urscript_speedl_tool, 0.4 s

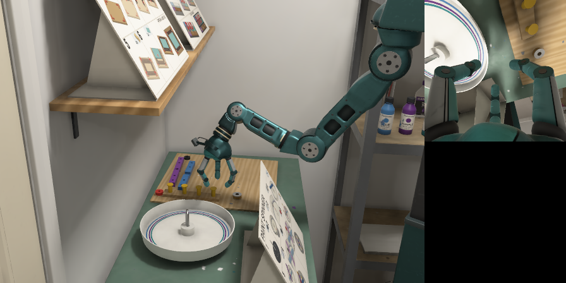R 26 719 1382, 0 100 0, 88 0 47, 61, tips 0 -39 152, 33 19 152, -34 19 152. Base. Camera 869, 0 39 92, 100 -1 0

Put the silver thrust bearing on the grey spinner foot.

speedl(in_tool([0.104, 0.184, 0.105, 0.01, 0.01, 0.34]), a=5)
rq_move(150)
set_thumb([0.000, 0.000, 0.000])
set_index([0.000, 0.000, 0.000])
set_middle([0.000, 0.000, 0.000])
set_base([0.000, 0.000, 0.000])
